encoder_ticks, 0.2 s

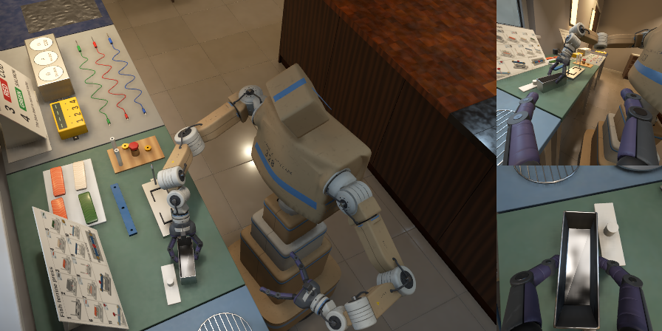R joints 79 5 -65 58 -69 -14 159, 533 16 48, 25 50 -83, 89 -45 0, 51, tips 0 -35 146, 0 33 147. L joints 11 65 9 99 -73 53 139, 349 303 190, 17 -98 -14, -96 -20 19, 126, tips 0 75 146, 0 -74 147. Torso joints 468. Base. Camera 834 731 1528, -39 -49 -78, -80 59 3
2943,2102,1305,2712,1267,1887,3856,51,0,-35,146,0,33,147,2178,2793,2156,3171,1222,2653,3631,126,0,75,146,0,-74,147,468,0,0,2048

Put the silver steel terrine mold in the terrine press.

2943,2102,1306,2715,1266,1886,3858,34,0,-8,138,0,-5,132,2177,2793,2156,3172,1222,2653,3631,126,0,75,146,0,-74,147,468,0,0,2048
